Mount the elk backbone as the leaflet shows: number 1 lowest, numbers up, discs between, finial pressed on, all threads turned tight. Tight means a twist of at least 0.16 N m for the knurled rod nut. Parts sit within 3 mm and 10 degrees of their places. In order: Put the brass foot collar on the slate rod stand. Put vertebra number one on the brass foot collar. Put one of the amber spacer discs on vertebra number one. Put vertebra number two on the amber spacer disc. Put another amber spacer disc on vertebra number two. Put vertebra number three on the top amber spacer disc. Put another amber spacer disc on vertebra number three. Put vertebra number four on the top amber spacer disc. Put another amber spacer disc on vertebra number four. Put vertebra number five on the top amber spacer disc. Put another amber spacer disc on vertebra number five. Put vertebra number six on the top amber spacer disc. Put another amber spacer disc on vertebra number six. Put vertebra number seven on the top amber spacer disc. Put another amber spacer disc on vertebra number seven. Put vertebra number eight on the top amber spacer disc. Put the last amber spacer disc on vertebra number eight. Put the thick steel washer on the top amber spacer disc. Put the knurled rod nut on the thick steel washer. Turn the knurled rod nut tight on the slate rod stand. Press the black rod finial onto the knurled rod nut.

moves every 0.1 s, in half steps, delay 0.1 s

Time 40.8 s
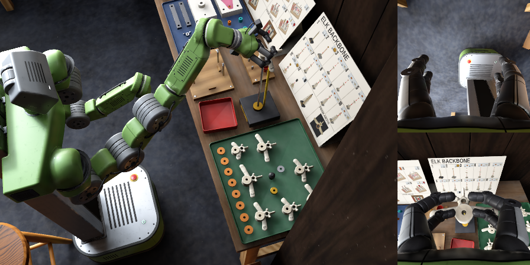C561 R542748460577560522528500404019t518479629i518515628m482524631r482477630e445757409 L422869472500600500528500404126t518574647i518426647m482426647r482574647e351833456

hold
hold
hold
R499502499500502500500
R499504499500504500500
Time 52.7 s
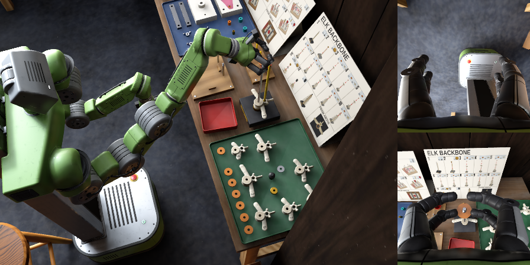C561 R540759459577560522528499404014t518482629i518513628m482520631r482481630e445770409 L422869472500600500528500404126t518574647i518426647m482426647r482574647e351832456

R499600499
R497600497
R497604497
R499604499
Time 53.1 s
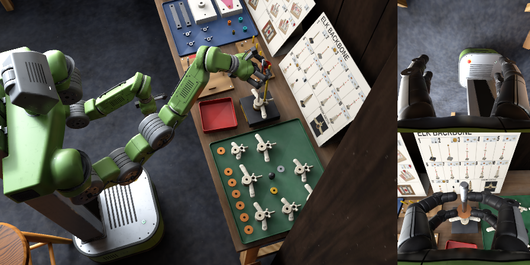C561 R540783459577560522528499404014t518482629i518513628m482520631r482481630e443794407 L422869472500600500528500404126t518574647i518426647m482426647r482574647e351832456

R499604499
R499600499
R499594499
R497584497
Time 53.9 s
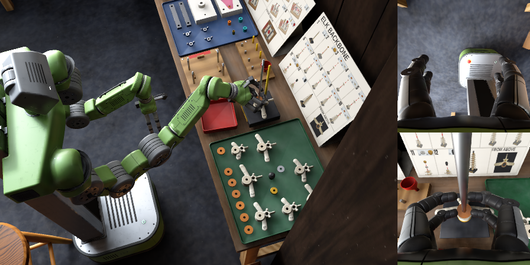C561 R540818459577560522527499404015t518482629i518513628m482520631r482481630e438815403 L422869472500600500528500404126t518574647i518426647m482426647r482574647e351832456

Rt500491502i500514502m500507500r500492500
Rm500508500r500492500
hold
Rt500499499
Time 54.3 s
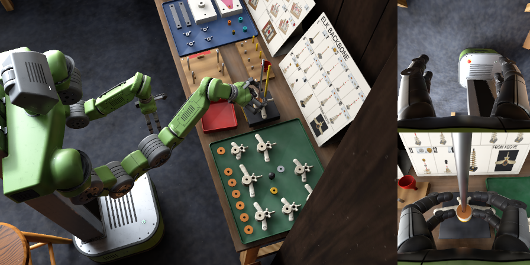C561 R540819459577560522527499404034t518474631i518524630m482525630r482475630e438815403 L422869472500600500528500404126t518574647i518426647m482426647r482574647e351832456

Rt500499499m500501500
hold
R495498497
R479494492
R461490484t500498500i500503500m500502500r500498500
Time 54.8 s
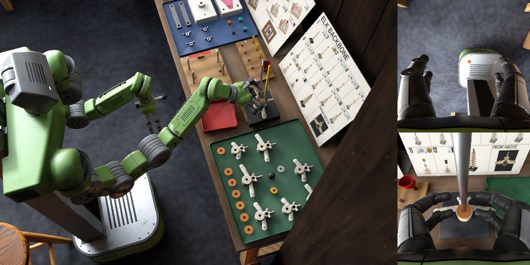C561 R540819459577560522527499404039t518472630i518527630m482528630r482472630e438816403 L422869472500600500528500404126t518574647i518426647m482426647r482574647e351832456

R452488468
R452492449r500498500
R467500425
R486508403
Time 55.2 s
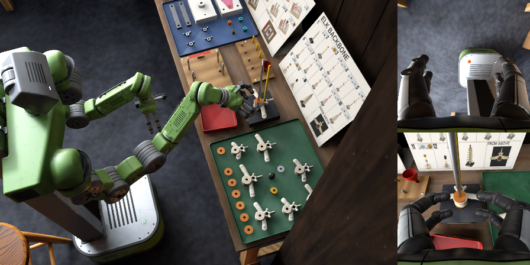C561 R531817453577560522528500404043t518470630i518530630m482529630r482471631e432821399 L422869472500600500528500404126t518574647i518426647m482426647r482574647e351832456

R493512396
R496514396501498501500e489536446 Le500498500
R496512396
R494512395
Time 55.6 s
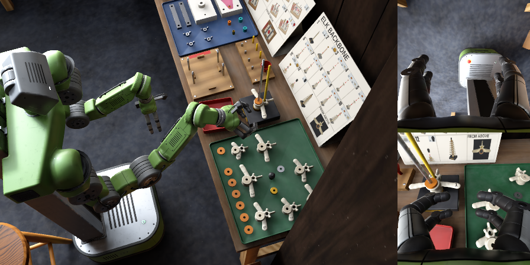C561 R528820429577560523529501404043t518470630i518530630m482530630r482470631e427831384 L422869472500600500528500404126t518574647i518426647m482426647r482574647e351832455

R493512396
R494514398
R496512396
R494512398
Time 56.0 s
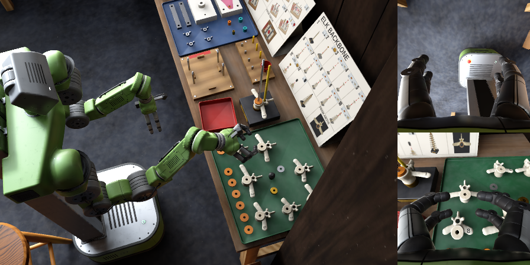C561 R527823406576560523529501404043t518470630i518530630m482530630r482470631e422835373 L422869472500600500528500404126t518574647i518426647m482426647r482574647e351832455

R494512403
R495512413499498501500
R495508435
R497504457
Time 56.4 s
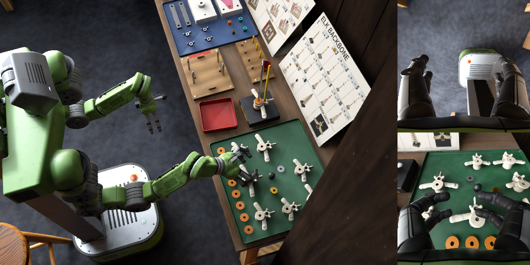C561 R526825388576560524530500404043t518470630i518530630m482530630r482470631e420837366 L422869472500600500528500404126t518574647i518426647m482426647r482574647e351832455

R498500480
R497498494
hold
hold
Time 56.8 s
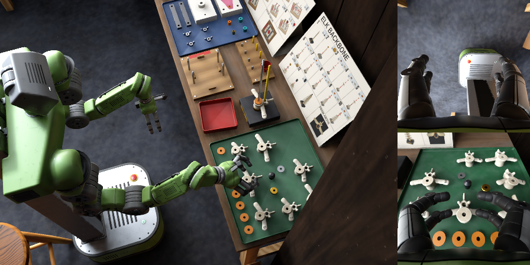C561 R526826382576561524530500405043t518470630i518530630m482530630r482470631e419837364 L422869472500600500528500404126t518574647i518426647m482426647r482574647e351832456

hold
hold
R501512501499502499500
R503526500499504499500
R500530500500504500500
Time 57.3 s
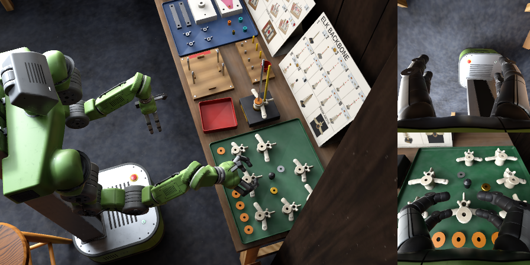C561 R526829382576560522528500404043t518470630i518530630m482530630r482470631e418839364 L422869472500600500528500404126t518574647i518426647m482426647r482574647e351832456

R499526501t500504500i500497500m500498500r500503500
R499516501t500506500i500492500m500495500r500505500
R499508499i500495500
Ri500495500m500495500r500505500
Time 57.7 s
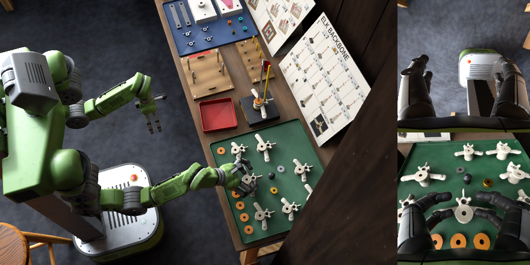C561 R526833382577561522527500404035t518475630i518526630m482527630r482473630e417840364 L422869472500600500528500404126t518574647i518426647m482426647r482574647e351832456

Rt500502500i500495500m500495500r500505500
Ri500496500m500495500r500505500
Rt500502500m500501500r500499500
Rt500503500m500501500r500499500
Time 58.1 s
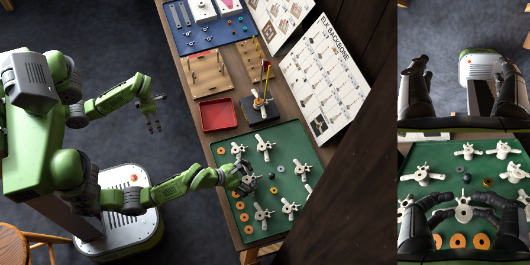C561 R526833382577561522527500404027t518477630i518521630m482524631r482476631e416841364 L422869472500600500528500404126t518574647i518426647m482426647r482574647e351832456

Rt500499500i500498500m500497499r500504499
Rt500501499i500495498m500493497r500508497
R499496501i500494498m500492497r500509497
R499480501
R499460501
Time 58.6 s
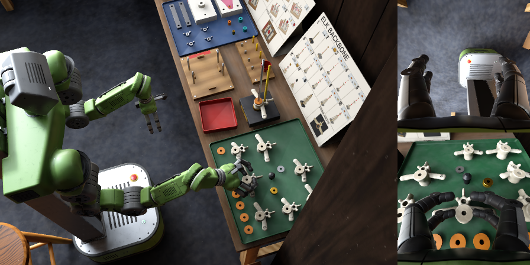C561 R526833382576561522527500404021t518479630i518516629m482523630r482477631e417840364 L422869472500600500528500404126t518574647i518426647m482426647r482574647e351832456

R498438504e530476503 Le503508500
R501420513e538464506
R504410529e543452515
R506410546e547448525
